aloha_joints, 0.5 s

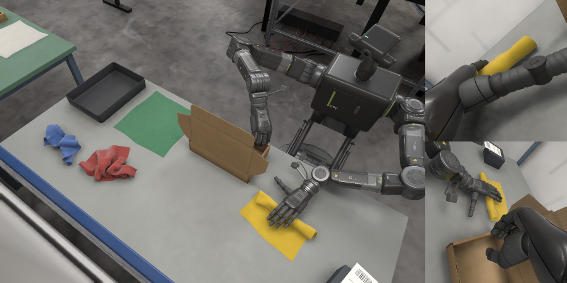R joints -47 118 77 107 109 -64 1, 494 -222 1005, 0 0 -100, 71 70 0, 25, tips 15 27 124, 21 67 125, 4 67 125, -13 67 121, -28 69 109. L joints 97 20 -107 94 13 -56 96, 641 -23 806, 47 -13 -87, -84 24 -49, 96, tips 122 -3 33, 26 -137 104, 4 -144 111, -16 -138 105, -38 -121 88. Torso joints 174. Base. Camera 1171 -32 1883, -51 -31 -80, -55 83 3
[1.697, 0.344, -1.874, 1.649, 0.219, -0.981, 1.680, 1.00, 0.122, -0.003, 0.033, 0.026, -0.137, 0.104, 0.004, -0.144, 0.111, -0.016, -0.138, 0.105, -0.038, -0.121, 0.088, -0.815, 2.067, 1.347, 1.867, 1.903, -1.120, 0.015, 0.26, 0.015, 0.027, 0.124, 0.021, 0.067, 0.125, 0.004, 0.067, 0.125, -0.013, 0.067, 0.121, -0.028, 0.069, 0.109, 0.174, 0.000, 0.000, 0.000]

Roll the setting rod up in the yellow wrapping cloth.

[1.749, 0.416, -1.853, 1.816, 0.269, -1.049, 1.649, 1.00, 0.122, 0.000, 0.032, 0.026, -0.136, 0.105, 0.004, -0.145, 0.110, -0.016, -0.138, 0.105, -0.038, -0.120, 0.089, -0.815, 2.066, 1.347, 1.869, 1.902, -1.119, 0.016, 0.27, 0.015, 0.026, 0.124, 0.021, 0.067, 0.126, 0.004, 0.068, 0.126, -0.013, 0.067, 0.121, -0.028, 0.070, 0.109, 0.174, 0.000, 0.000, 0.000]
